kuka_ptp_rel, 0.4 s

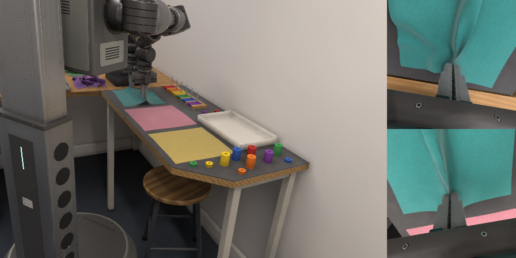R joints 86 -7 -118 70 -63 6 114, 530 4 35, 0 0 -100, 81 -59 0, 2. L joints 85 4 -121 50 -62 16 15, 639 152 35, 0 0 -100, -80 59 0, 2. Torso joints 736. Base. Camera -811 -837 563, 85 35 -40, 42 -90 10

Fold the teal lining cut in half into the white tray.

R: PTP_REL {A1 3.17, A2 1.09, A3 2.63, A4 3.40, A5 -2.74, A6 0.88, A7 1.57}
R: GRIP(0.0)
L: PTP_REL {A1 3.32, A2 1.64, A3 1.99, A4 4.26, A5 -2.71, A6 -0.34, A7 1.20}
L: GRIP(0.0)
